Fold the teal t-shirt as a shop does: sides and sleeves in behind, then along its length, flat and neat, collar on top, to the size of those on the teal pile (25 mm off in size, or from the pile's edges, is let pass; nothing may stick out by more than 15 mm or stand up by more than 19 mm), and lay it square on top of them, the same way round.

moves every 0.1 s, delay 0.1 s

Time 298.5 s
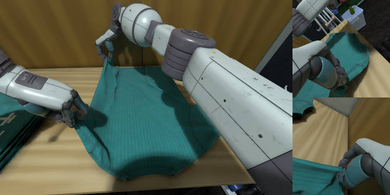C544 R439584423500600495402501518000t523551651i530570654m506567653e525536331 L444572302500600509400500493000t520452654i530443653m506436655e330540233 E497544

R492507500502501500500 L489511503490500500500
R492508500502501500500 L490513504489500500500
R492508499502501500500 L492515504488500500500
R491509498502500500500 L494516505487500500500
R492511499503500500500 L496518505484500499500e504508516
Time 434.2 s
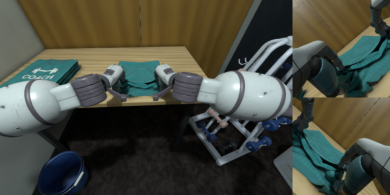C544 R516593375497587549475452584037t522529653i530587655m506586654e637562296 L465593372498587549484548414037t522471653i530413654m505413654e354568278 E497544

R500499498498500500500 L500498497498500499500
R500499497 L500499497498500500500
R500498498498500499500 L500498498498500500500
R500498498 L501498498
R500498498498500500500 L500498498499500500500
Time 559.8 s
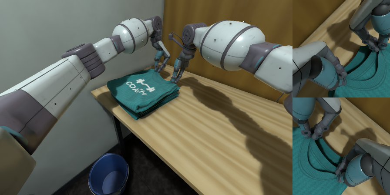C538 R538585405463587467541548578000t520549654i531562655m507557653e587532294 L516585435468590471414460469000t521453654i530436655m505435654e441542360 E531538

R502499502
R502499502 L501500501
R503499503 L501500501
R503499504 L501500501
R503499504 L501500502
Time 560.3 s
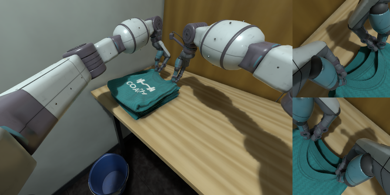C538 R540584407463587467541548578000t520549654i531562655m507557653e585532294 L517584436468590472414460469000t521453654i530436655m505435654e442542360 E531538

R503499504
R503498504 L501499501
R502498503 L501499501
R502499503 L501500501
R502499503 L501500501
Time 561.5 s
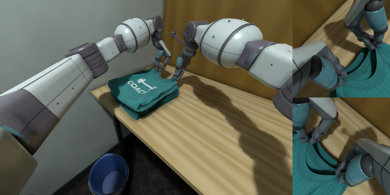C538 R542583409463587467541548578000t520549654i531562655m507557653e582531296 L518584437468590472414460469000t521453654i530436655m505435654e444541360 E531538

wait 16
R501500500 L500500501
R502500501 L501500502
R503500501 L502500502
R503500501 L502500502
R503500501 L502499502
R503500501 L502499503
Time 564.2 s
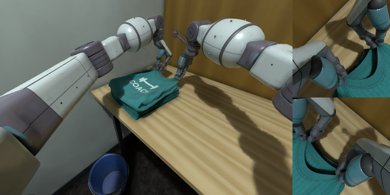C538 R545583410463587467541548578000t520549654i531562655m507557653e582532296 L520584439468590471414460469000t521453654i530436655m505435654e449540360 E531538

R503500501 L502500503
R503500500
L502500501
R501500501 L501499501
hold
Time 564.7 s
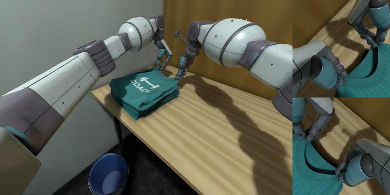C538 R546583411463587467541548578000t520549654i531562655m507557653e582532296 L521584440468590471414460469000t521453654i530436655m505435654e452539360 E531538

R500500500
hold
hold
R500501500 L500502500
R500502500 L500503501
R501503501 L500504501
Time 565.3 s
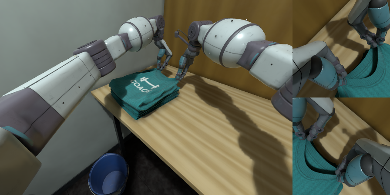C538 R546583411463587467541548578000t520549654i531562655m507557653e582532296 L521584440468590471414460469000t521453654i530436655m505435654e452539360 E531538

R501503501 L500504501
R500504500 L499505502
R500504500 L499505502
R501504501 L500505501
R501504501 L500505501
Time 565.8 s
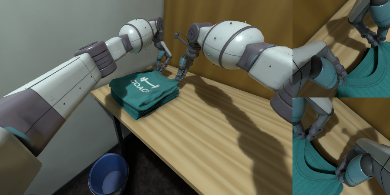C538 R547585411463587467541548578000t520549654i531562655m507557653e582533296 L520587441468590471414460469000t521453654i530436655m505435654e452541360 E531538

R500504500m500497498 L500504502
L500503501
R500501500
L499501500
hold
hold
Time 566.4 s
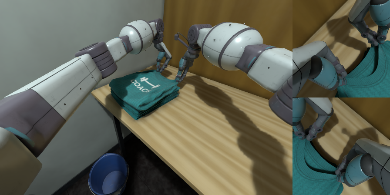C538 R546586411463587467541548578000t520549654i531562655m506557653e582534296 L520588441468590472414460469000t521453654i530436655m505435654e453541360 E531538

hold
Rt503519493 Li499511496
Rt503510496i499495498m500505501 Lt501494498i500503499m500497500
Rt502491500i499513501m499516503 Lt501509499i500487501m500485500
Rt502479500i499527500m499528503 Lt501521500i500475501m500477501
Rt502475500i499526500m500527501 Lt500522500i499478500m501483500
Rt500483500i500519499m500517499 Li500484499m500488500
Rm500508499 Lm500494500
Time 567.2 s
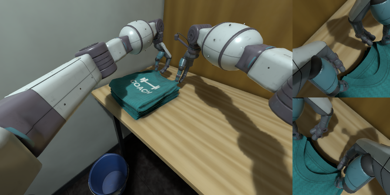C538 R547586411463587467541548578039t521527653i529588655m506587655e582534296 L520588441468590471414460469039t521473654i530413656m506413654e453541360 E531538

Rt500499500i500502500 Li500497499
hold
hold
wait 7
R501499500 L501499501
R502498501 L501498502
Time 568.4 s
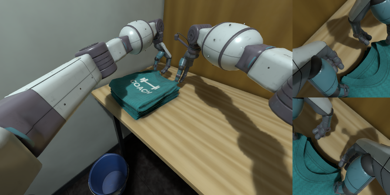C538 R547586411463587467541548578047t521524653i530592655m506592655e582534296 L520588441468590471414460469047t521476653i530409655m506408655e453541360 E531538

R502496502e496494502 L502496502
R502495503 L502495502
R502493503 L503492503
R503492502 L503492504
R504490502 L503490503
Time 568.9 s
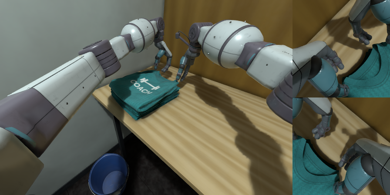C538 R548583412463587467541548578047t521524653i530592655m506592655e580532297 L522585443468590471414460469047t521476653i530409655m506408655e458538359 E531538

R504489502 L501489503
R502490501 L501490502
R501492501 L501491501
R501495501 L500495501
hold
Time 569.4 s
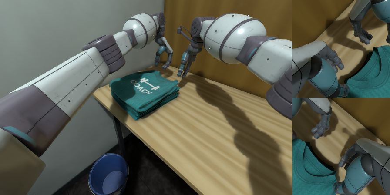C538 R549579413463587467541547578047t521524653i530592655m506592655e578529297 L522580444468590471414460469047t521476653i530409655m506408655e462535359 E531538

R500500500
hold
hold
R497497497 L497497498
R493494494 L493493495
R490490492 L489490492
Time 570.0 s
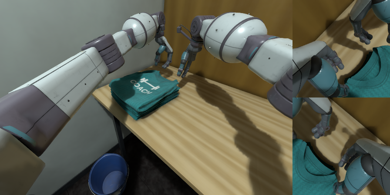C538 R548578412463587467541547578047t521524653i530592655m506592655e580529296 L521579443468590472414459469047t521476653i530409655m506408655e458535359 E531538

R488488491 L487489490500501499500
R486486490500500499500 L485487489e468499502
R485486489e507489496 L484486488
R483487487e508488495 L482487487
R481489485500501500500 L480489486
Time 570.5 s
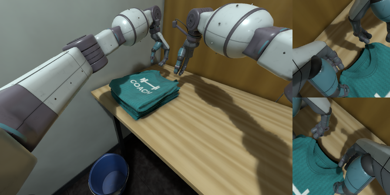C538 R540570406464587467542547578047t521524653i530592655m506592655e585524294 L513572437468591472413460470047t521476653i530409655m506408655e441536360 E531538

R479491485 L478492485
R478494484500500500500 L477494484500500499500
R476497483501499499500 L476497484
R476497482 L474498483
R476497481500500499500e506494496 L474498482500500499500e463504493
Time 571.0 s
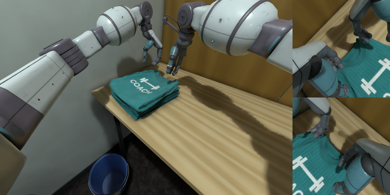C538 R528567397465588469542545579047t521524653i530592655m506592655e589522291 L500569428469591473413461469047t521476653i530409655m506408655e421539358 E531538

R475497480500500499500e504493497 L473497482e462502491
R473497480501500499500e503494497 L472498481e465502491
R474498481e501496499 L472499481
R475499481500500499500e500496499 L473499482500500499500
R475499481e498495500 L473499482
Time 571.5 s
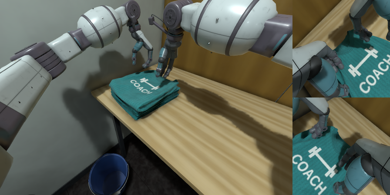C538 R514566386467590470544542579047t521524653i530592655m506592655e591518290 L485568418470592475412463469047t521476653i530409655m506408655e401541352 E531538

R474498480501500499500 L473499482
R475498481 L473498483500499499500
R476500481 L474500483
R477499483500500500500 L475500485
R478499484500499499500e494493502 L477500486
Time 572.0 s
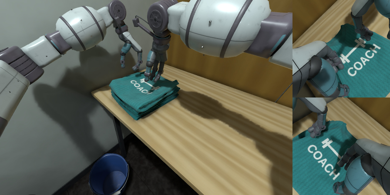C538 R501566376468590472545541580047t521524653i530591655m506592655e590517290 L471569409471592475412464468047t521476653i530409655m506408655e384542345 E531538

R480499485500499499500 L479499486500500500500
R482499486 L481499487
R484499488501500500500 L482499489500500499500e480496487
R487500490 L485500491
R489500492 L488500492
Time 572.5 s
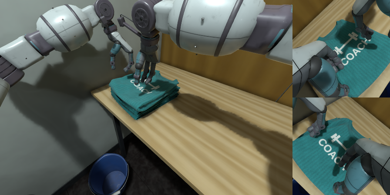C538 R491565368469591473545539581047t521524653i530591655m506592655e587514291 L461567402472593476412465468047t521476653i530409655m506408655e373541338 E531538

R494500495 L493500496
L498501499
hold
hold
R502501498501501497500 L499501500502499499500
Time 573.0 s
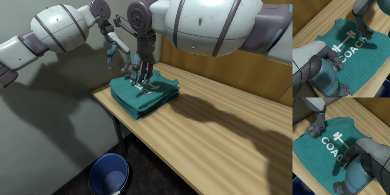C538 R489565367469591473544539581047t521524653i530591655m506592655e587514291 L459567401472593475412465468047t521476653i530409655m506408655e371541336 E531538

R503503495503502495500 L498502501503498497500
R503504492505502494500 L496504501505497495500
R505506491506503493500e502488496 L497506500506496494500
R506507491506503492500e500485496 L497507500507496493500
R506508491507503490500 L497508500507495492500
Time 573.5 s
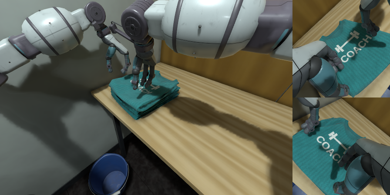C538 R492568364479596482552526581047t521524653i530591655m506592655e587509289 L458570402482597483411476460047t521476653i530408655m506408655e364541330 E531538

R505510491508504489500 L496510500508495492500
R503510491508504489500 L496511501509495491500
R502511493508504489500 L496512500509494491500
R501513495508504490500e487499506 L497512499509494492500
R500514497505503493500e491512508 L498512499506496494500
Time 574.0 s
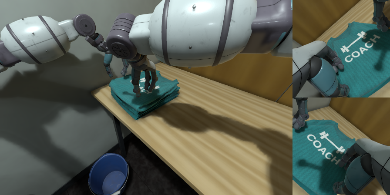C538 R495574360498600499561502579047t521524653i530591655m506592655e583504290 L457576402497600498414497449047t521476653i530408655m506408655e352540318 E531538

R500514499e496517507 L500514500
R500515501e501519505 L501515501
R500513501e501520505 L501514500
R500513499e502521504 L500512500
R499510499e502518503 L499510500
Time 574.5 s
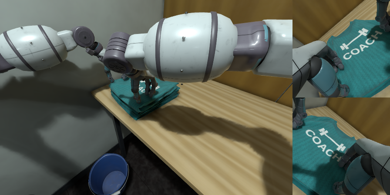C538 R495582360500600500562500578047t521524653i530591655m506592655e583514293 L457584402500600500415500448047t521476653i530408655m506408655e350540316 E531538

R500510500e502514502 L499510500
R500507501 L500507500
hold
hold
R500500500 L500501500
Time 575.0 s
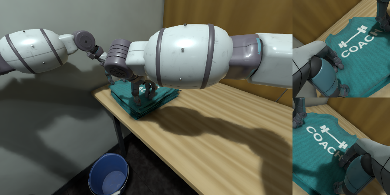C538 R495585360500600500562500578047t521524653i530591655m506592655e583518294 L457587402500600500415500448047t521476653i530408655m506408655e349540315 E531538

hold
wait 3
R500501500 L500501500t501500500
R500502500 L500502500
R500502500 L500503500
R500502500
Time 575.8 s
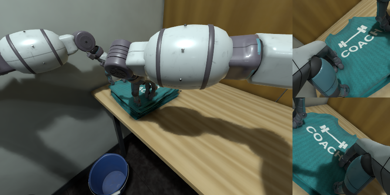C538 R495585360500600500562500578047t521524653i530591655m506592655e583519294 L457587402500600500415500448047t522476653i530408655m506408655e349540315 E531538

R500503500
L500502500m501500499
hold
R500501500 Lt500501500
R500502500 L500502501m500499500
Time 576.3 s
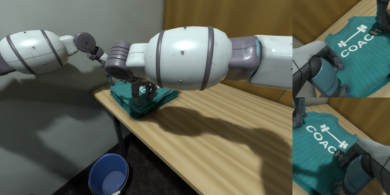C538 R495586360500600500562500578047t521524653i530591655m506592655e583519294 L457588402500600500415500448047t522476653i530408655m506408654e349540315 E531538

hold
R500502500 L500502500m499499501
Ri500500499
Rm501501499
hold
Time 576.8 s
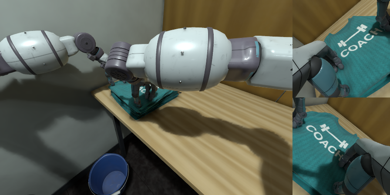C538 R495587360500600500562500578047t521524653i530591654m506592654e583519294 L457588402500600500415500448047t522476653i530408655m506408654e349540315 E531538

Rt500499500i501501500
Lm500500501
hold
R500502501m499500501 L500503501t499500500m500501500
R500503501
Ri499500500 L500503500
R499502500 L500503500
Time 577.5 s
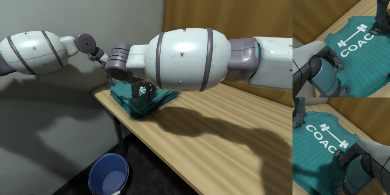C538 R495587360500600500562500578047t521524653i530592654m506592654e583520294 L457589402500600500415500448047t521476653i530409655m506409655e349541315 E531538

R499503500 Lt500500501
Ri500500501 L500503501m500499500
R500503500 L500504501
hold
R500504500t500500499 L499504500i500499500
Lt501500500
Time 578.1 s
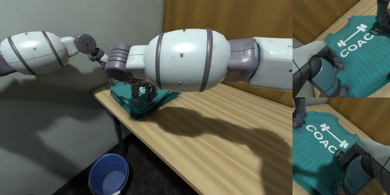C538 R495587360500600500562500578047t521524653i530592655m505592654e583520294 L457589402500600500415500448047t521476654i530408655m506408654e349541316 E531538

Rm501500501 Lt501500499
L500504501
Rt500499501 L500505501
R500504501i500500499 Lt501501500
hold
hold
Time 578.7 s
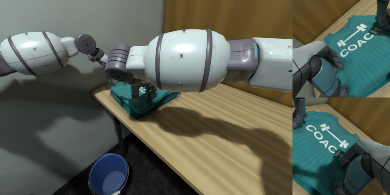C538 R495587360500600500562500578047t521524653i530592654m506591655e583520294 L457590402500600500415500448047t521476653i530408655m506408654e349541316 E531538

Rm500501500
hold
Rm499501500
hold
R500502500 L500502501t501501501
R500500500 L500500501
R500497501i500501501 L500497501m500500501
R500494500 L500495500i500501500
R500492500 L500492500
